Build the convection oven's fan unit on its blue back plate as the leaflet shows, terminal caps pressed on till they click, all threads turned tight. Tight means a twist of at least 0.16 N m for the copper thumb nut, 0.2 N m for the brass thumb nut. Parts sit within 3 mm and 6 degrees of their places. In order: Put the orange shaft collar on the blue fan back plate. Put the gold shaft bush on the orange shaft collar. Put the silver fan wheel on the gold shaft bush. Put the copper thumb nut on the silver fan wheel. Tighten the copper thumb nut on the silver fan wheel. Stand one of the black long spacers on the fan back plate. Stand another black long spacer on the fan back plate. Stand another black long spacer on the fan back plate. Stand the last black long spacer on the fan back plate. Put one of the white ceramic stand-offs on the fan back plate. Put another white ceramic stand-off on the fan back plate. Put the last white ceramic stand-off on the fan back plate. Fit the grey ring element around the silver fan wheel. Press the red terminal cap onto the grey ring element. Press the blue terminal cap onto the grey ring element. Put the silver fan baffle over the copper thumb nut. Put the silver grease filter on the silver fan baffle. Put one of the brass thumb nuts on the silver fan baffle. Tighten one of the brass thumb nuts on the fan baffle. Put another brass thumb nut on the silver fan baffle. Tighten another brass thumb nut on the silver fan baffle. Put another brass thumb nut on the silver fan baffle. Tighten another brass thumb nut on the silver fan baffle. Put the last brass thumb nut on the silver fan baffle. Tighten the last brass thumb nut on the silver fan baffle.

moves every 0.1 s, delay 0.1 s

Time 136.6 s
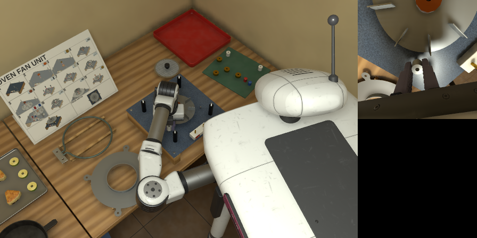C555 R492804453500600500600500502019e480754363

R500506500
R500506500
R500506500
R500505500
R500505500
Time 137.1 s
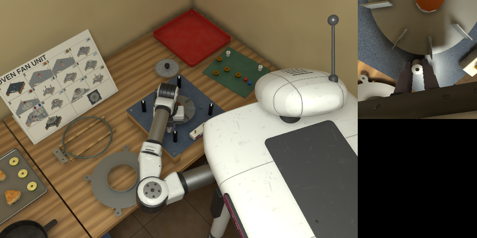C555 R492807453500600500600500502019e480755363

R500504500
hold
hold
R500501500500500500510
R500501500500500500509
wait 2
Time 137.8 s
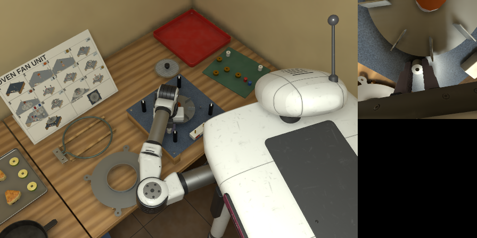C555 R492809453500600500600500502019e480756363

hold
hold
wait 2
R500490500
R500479500500500500503
R501465501
